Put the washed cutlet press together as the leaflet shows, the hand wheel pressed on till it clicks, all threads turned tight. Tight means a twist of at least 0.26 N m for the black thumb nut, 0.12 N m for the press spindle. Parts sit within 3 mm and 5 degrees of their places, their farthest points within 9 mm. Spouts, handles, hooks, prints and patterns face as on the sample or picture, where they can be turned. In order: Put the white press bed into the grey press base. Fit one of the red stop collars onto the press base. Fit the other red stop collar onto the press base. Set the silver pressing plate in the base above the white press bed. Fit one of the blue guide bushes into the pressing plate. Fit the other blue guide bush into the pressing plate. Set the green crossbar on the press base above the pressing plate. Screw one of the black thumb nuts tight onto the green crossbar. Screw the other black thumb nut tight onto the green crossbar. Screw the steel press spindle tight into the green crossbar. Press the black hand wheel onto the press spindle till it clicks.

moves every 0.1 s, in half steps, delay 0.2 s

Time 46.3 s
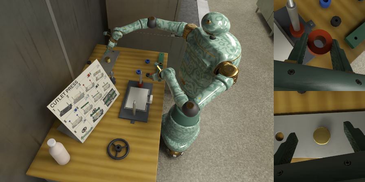C549 R439747582447585503505499600086e537685595 L536741497461569560584500554041e581706398

L484472395500488498500
L477476397500488498500
L468478397500488500500
L462482397498488500500
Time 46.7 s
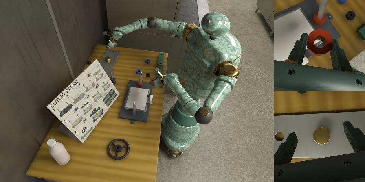C549 R439747582447585503505499600086e537685595 L534735477457569557580500560041e593699383

L460484399498488500500
L460484399500488500500
L459484401500488500500
L459484401500488502500
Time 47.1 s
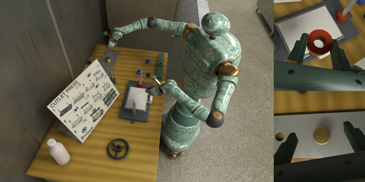C549 R439747582447585503505499600086e537685595 L526730452452570553573500568041e604695375

L461486403500488502500
L464488408500490500500
L473490429500492500500
L481492454498494500500
